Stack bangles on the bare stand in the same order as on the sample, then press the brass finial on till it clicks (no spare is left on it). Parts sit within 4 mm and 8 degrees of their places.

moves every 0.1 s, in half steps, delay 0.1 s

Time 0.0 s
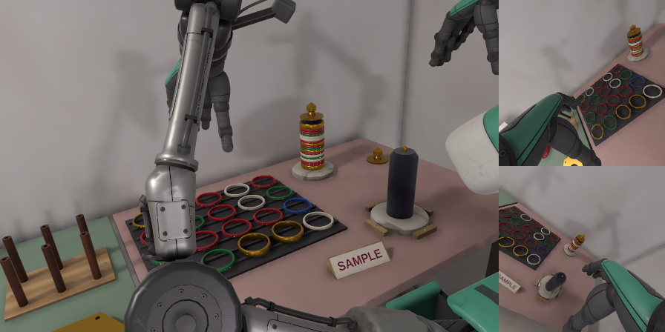C524 R589538419500600499458501591096t515488623i521606624m504606625r487607622l472604602e663543414 L481550392500600501542501409096t515512623i521394624m504394625r487393622l472396602e479567317

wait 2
Li501500500r500511501l500502501
Li502500500m501500500r500542494l502524507
Li502500500m502500500r502563467l506554496
Lr503551448l507561468
Lr502523457l505538455
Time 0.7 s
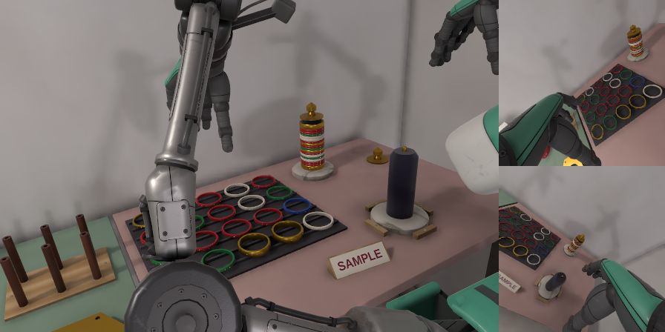C524 R589538419500600499458501591096t515488623i521606624m504606625r487607622l472604602e663543414 L481550392500600501542501409096t515512623i523395624m505394625r488450602l476438605e479567317

Ll501511465
Ll500500486
Li501502501r500499495l500499494
R510500503500496500500 L507508506502498499500t500495501i501508501m500505500
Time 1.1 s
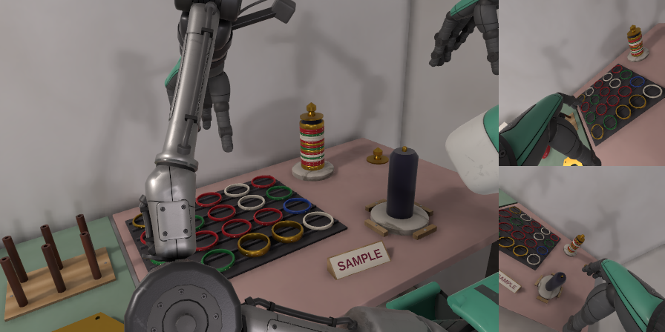C524 R589538419500600499458501591096t515488623i521606624m504606625r487607622l472604602e663543414 L481550392500600501542501409096t515512623i523394624m506394625r490461570l478462563e479567317

R523500508500490500500 L514522516503496497500i500507501e493518504
R535500516500480500500 L525540532506492491500t500495501i500505500m500505500e490526506
R542498520500472500500 L534556544512488487500t500495501m500505500
R546498523500468500500 L538568552517484484500t500494501i500502500m500502500r500500499l501500499
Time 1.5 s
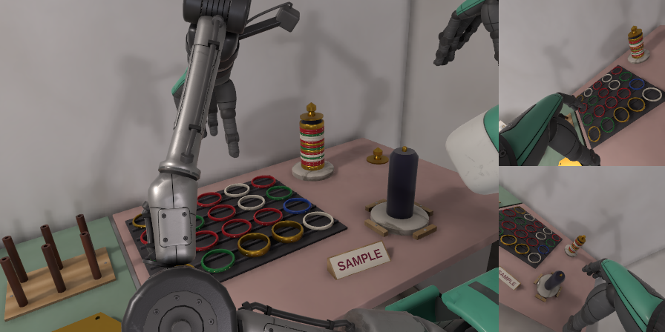C524 R594538421500600499449501586096t515488623i521606624m504606625r487607622l472604602e669547416 L484556397504600505546502411091t515507624i524402625m506399625r490460566l478461560e477571317

R546498521500466500500 L540574552520482480500t500498500i500501500m500502500r500501500
R548500521500464500500 L540576550520480479500t500498500i500502500m500502500r500500499
R550500522500464500500 L540578550522480479500t500501500i500499500m500501500r500500501
R548500521500468500500 L540578550523478477500t500501500r500499500
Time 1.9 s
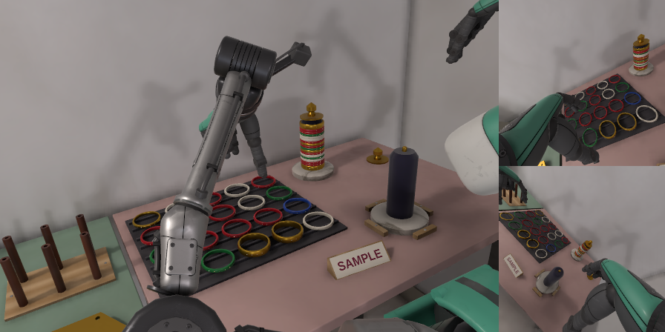C524 R603538425500600499431501573096t515488623i521606624m504606625r487607622l472604602e675553418 L492569407514597518556507418085t515503625i524404625m506402625r490460566l479461559e475577315

R542500520499476498500 L538580550523478477500
R530498512501484498500 L537582547522480479500e497522489
L537586545520480479500e497518495
R502498499500498500500 L538588543518482480500
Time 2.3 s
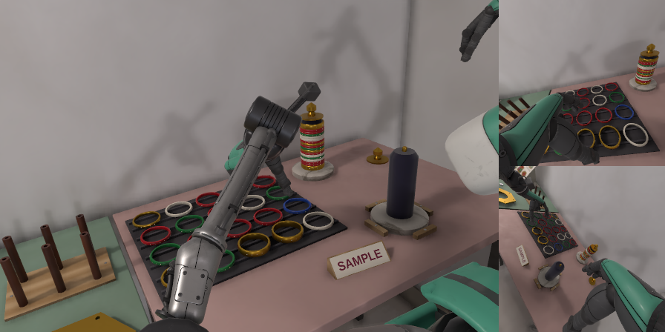C524 R612538429501600500418501558096t515488623i521606624m504606625r487607622l472604602e680558419 L502588420526589538571510430086t515504625i524403625m506402625r490459566l479461559e474584313

L534592542514486485500
L527582536511490491500
L522566527
L513540514
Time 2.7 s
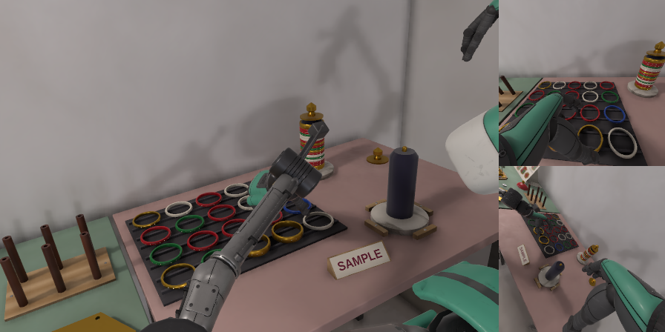C524 R612538429501600499418501558096t515488623i521606624m504606625r487607622l472604602e680558419 L508604428530583548578508438087t515504625i524403625m506402625r490459566l479461559e474587315

L505516505
hold
L500500500
hold
L498508501
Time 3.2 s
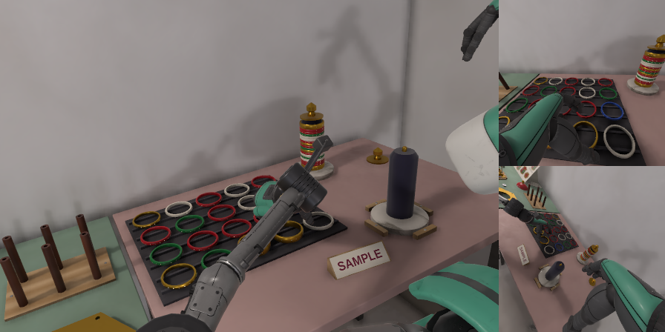C524 R612538429501600499418501558096t515488623i521606624m504606625r487607622l472604602e680558419 L509610431530582549578509438087t515504625i524403625m506402625r490459566l479461559e473588317

L497524505
L496536507
L497542505
L497538503
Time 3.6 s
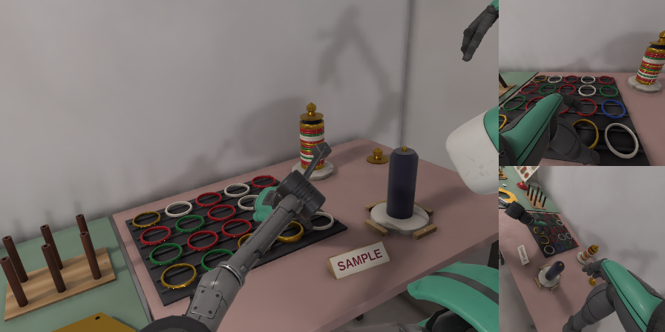C524 R612538429501600499418501558096t515488623i521606624m504606625r487607622l472604602e680558419 L509614432530582549578509438087t515504625i524403625m506402625r490459566l479461559e473589318

L500526500
L500514500
hold
hold
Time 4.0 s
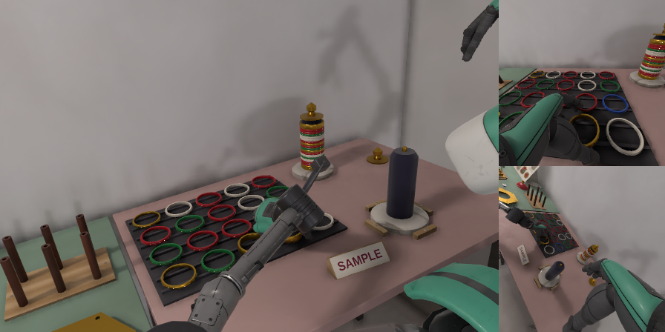C524 R612538429501600499418501558096t515488623i521606624m504606625r487607622l472604602e680558419 L508621432530582549578509438087t515504625i524403625m506402625r490459566l479461559e473591318

Lm499500500
Lt501494500m498506500
Lt502487501
Lt502487501m499506500
Lt501488501m499505500
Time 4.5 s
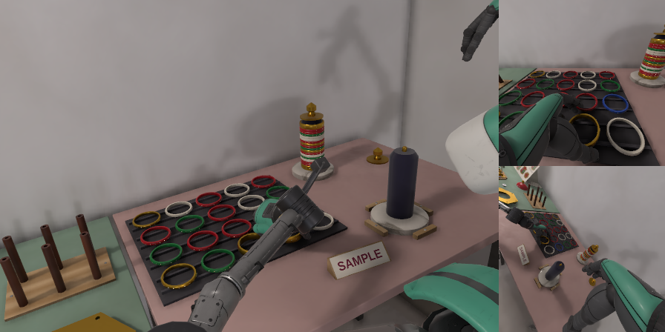C524 R612538429501600499418501558096t515488623i521606624m504606625r487607622l472604602e680558419 L508621432530582549578509438078t516498625i524403625m504407625r490459566l479461559e473591318

Lt501491500m500505500
Lm500505500
Lt501494500m500505500
Lt500494500
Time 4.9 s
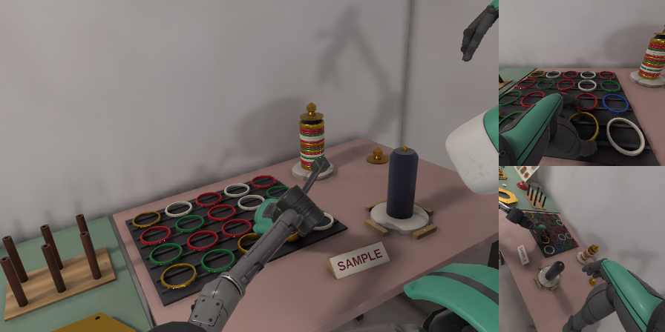C524 R612538429501600499418501558096t515488623i521606624m504606625r487607622l472604602e680558419 L508621432530582549578509438067t518488626i524403625m503410625r490459566l479461559e473591318

hold
hold
L502482499e501488502
L506462500e501482504
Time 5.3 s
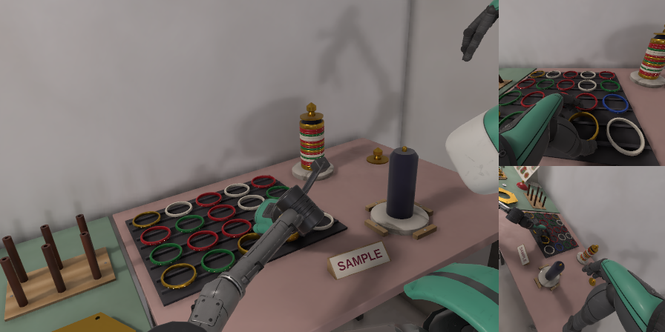C524 R612538429501600499418501558096t515488623i521606624m504606625r487607622l472604602e680558419 L508621432530582549578509438066t518488626i524403625m503410625r490459566l479461559e473591318

L516434502500506500500e501480511
L529418506500512500500e502472517
L544410508500520500500
R500500500 L556412509500528500500
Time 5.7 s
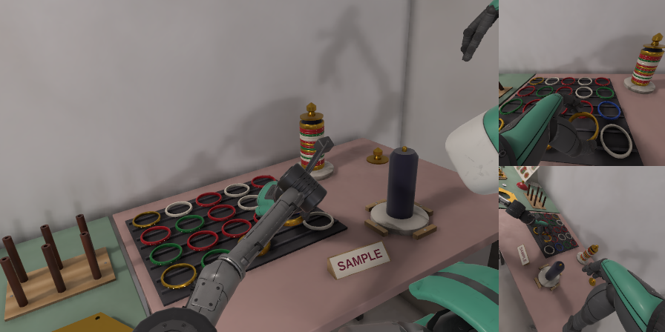C524 R612538429501600499418501558096t515488623i521606624m504606625r487607622l472604602e680558419 L512609433532582548575509435066t518488626i524403625m503410625r490459566l479461559e473587320

L565420511501534498500
L571430513501538498500
L575438514501538498500
L575444512501538498500
